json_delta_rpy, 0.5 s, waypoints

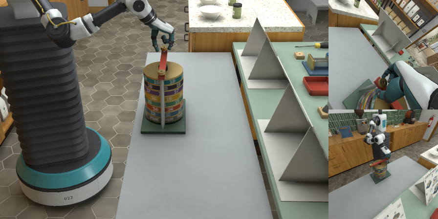R 510 -506 268, -1 -1 -100, 100 6 -1, 21, tips 15 22 124, 15 72 125, 6 44 73, -10 40 63, -22 39 57. Base. Camera 168 -1889 878, 20 82 -54, 97 -25 -2

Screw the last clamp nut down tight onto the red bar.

{"arm": {"position": {"x": 2.0, "y": -1.8, "z": 1.4}, "rotation": {"roll": 0.2, "pitch": -0.3, "yaw": 49.5}, "grip": 0.13, "thumb": {"thumb_x": 0.1, "thumb_y": 6.0, "thumb_z": 0.0}, "index": {"index_x": 0.0, "index_y": -6.0, "index_z": 0.0}, "middle": {"middle_x": 0.0, "middle_y": 0.0, "middle_z": 1.0}, "ring": {"ring_x": 0.0, "ring_y": 0.0, "ring_z": 3.5}, "little": {"little_x": 1.0, "little_y": 0.0, "little_z": 2.0}}}
